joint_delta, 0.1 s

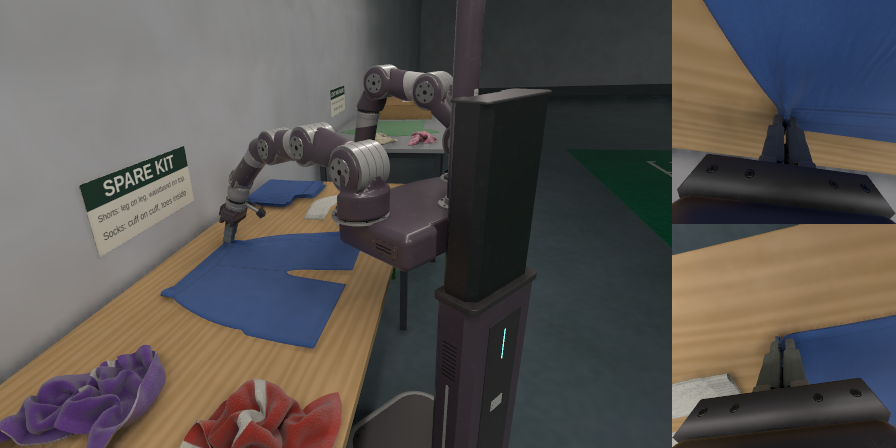R joints -13 40 30 99 1 10 -26, 404 -108 827, 1 1 -100, -61 79 0, 7. L joints 2 79 7 41 -18 36 46, 678 253 823, 29 20 -94, -57 82 0, 8. Torso joints 744. Base. Camera -608 767 1401, 74 -56 -38, -62 -78 -5

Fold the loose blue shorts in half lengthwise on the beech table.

R489461493527480521527499 L506461512531507494491496 B500500500
